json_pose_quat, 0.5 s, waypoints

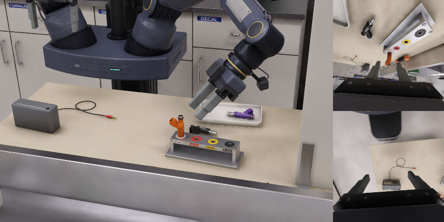R 446 5 228, 0 0 -100, 0 100 0, 110. L 613 446 112, 32 -62 -72, 89 46 0, 46. Camera 1683 695 689, -85 -26 -47, -28 96 -2
{"right": {"position": [0.446, 0.005, 0.228], "rotation": [0.001, 0.000, -1.000, 0.001], "gripper": 0.110}, "left": {"position": [0.613, 0.446, 0.112], "rotation": [0.322, 0.480, 0.792, -0.195], "gripper": 0.046}}

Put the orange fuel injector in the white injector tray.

{"right": {"rotation": [0.001, 0.000, -1.000, 0.000]}, "left": {"position": [0.631, 0.415, 0.070], "rotation": [0.318, 0.481, 0.793, -0.195]}}
